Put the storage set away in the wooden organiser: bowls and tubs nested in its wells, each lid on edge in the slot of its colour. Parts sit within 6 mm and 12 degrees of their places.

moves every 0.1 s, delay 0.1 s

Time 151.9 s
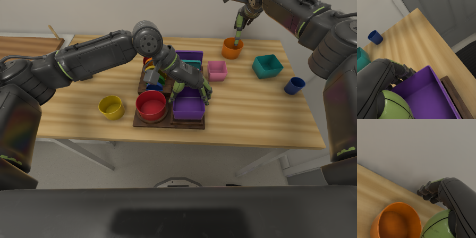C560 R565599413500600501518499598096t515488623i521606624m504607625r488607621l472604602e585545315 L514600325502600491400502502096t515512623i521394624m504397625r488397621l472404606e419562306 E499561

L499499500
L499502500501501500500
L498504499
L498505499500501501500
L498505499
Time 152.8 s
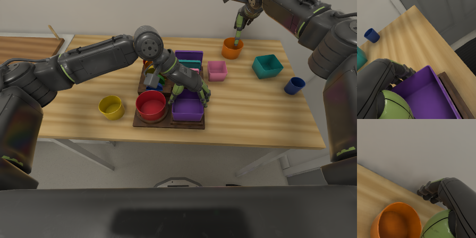C560 R565599413500600501518499598096t515488623i521606624m504607625r488607621l472604602e585545315 L513604325500600491400501504096t516512623i521394624m504397625r488397621l472404606e419564306 E499561

L500505499
L500504499
L500504499t499485503i500509502m500505500r500502500
Lt500496501i500502501m500501500r500501500
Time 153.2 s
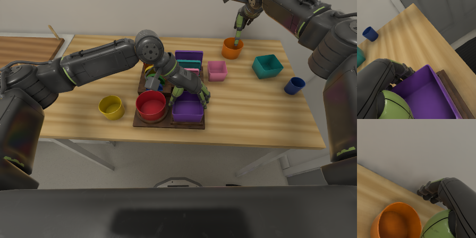C560 R565599413500600501518499598096t515488623i521606624m504607625r488607621l472604602e585545315 L513606325500600491400501504096t515511623i520395624m504397625r488397622l472404606e419565306 E499561

Lt500501500i500498499m500499500r500499500l500499499
Lt500503499i500496498m500496500r500498500l500497499
Lt500505498i500493496m500493498r500494499l500494497
Lt500504497i500491495r500494498l499488493
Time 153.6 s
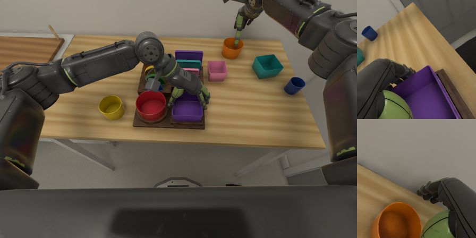C560 R565599413500600501518499598096t515488623i521606624m504607625r488607621l472604602e585545315 L513607325500600491400501504096t515514622i520393624m504396625r488396621l473405607e419565305 E499561

L499499499t500503498i501490494m500497499
Lt500500499i501496497
Lt500499501i501500500
Lt499498501
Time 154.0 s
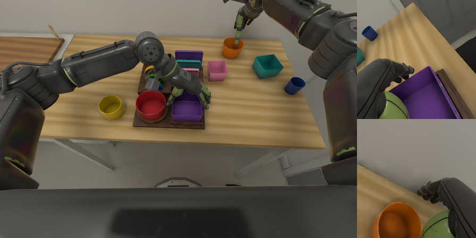C560 R565599413500600501518499598096t515488623i521606624m504607625r488607621l472604602e585545315 L513607325500600491400501504096t515518620i521388621m504390623r488390620l473396602e419565305 E499561

Lt500499500
Li500499499
Ll500498499
Ll499497498
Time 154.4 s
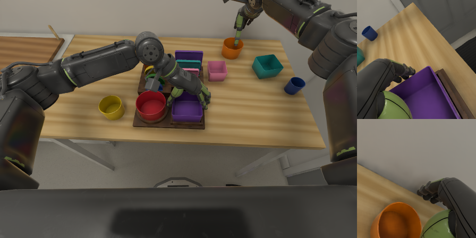C560 R565599413500600501518499598096t515488623i521606624m504607625r488607621l472604602e585545315 L513607325500600491400501504096t515515621i521391623m504390623r488390619l473396602e419565305 E499561

Ri499500500m500492500r500498501 Li500496498l500498499
Ri497500500m500465493r499480500l501490505 Ll499498498
Ri495500500m501444471r501444483l504460505
Rm502449455r502438458l507438484
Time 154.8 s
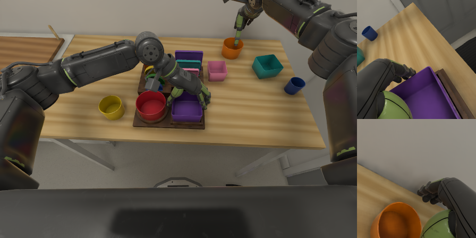C560 R565599413500600501518499598096t515488623i520606624m504594625r488601622l472603603e585545315 L513607325500600491400501504096t515516621i521393624m504390623r488390619l472394601e419565305 E499561

Rm501472461r502458451l505448458 Ll500498499
Rm501492476r501486464l503474456 Ll500498499
Ri499500500m501499491r501498486l500497474
Rm500500495l500500492 Ll499497498
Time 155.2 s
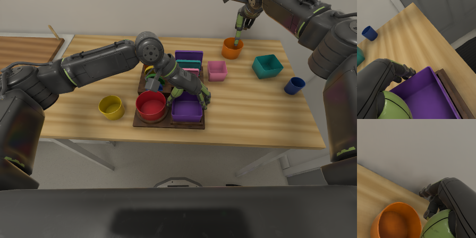C560 R565599413500600501518499598072t515488623i516606624m506544579r490540574l479538571e585545315 L513607325500600491400501504096t515516621i521393624m504390623r488390619l472394601e419565305 E499561

R499500499r500500498l501500498
R499504499r500501496l501500496
R499509498r500501496 Ll500500499
R500515498l500500498
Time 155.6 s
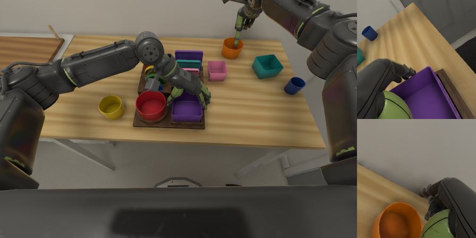C560 R564600414500600501518499598072t515488623i515606624m506544574r490540569l479539562e584546315 L513607325500600491400501504096t515516621i521393624m504390623r488390619l472392600e419565305 E499561

R500518499
R500516499
R499511498t500509502i500494502 Ll500498499
R499506498i500488502
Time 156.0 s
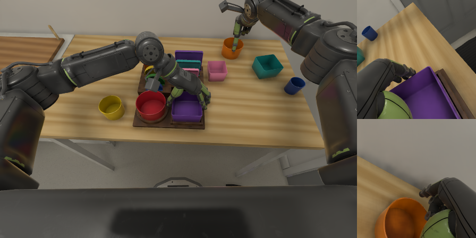C560 R565607414500600501518499598072t515488623i515606624m506544574r490540566l479539560e583549316 L513607325500600491400501504096t515516621i521393624m504390623r488390619l473395602e419565305 E499561

R500501498t500508501 Ll499498499
Rt500503500i500495500 Ll499497498
Rt500508501i500497501r500500499l500501499 Ll499498499
Rt500515503i500490503m500500497r500500497l501500497
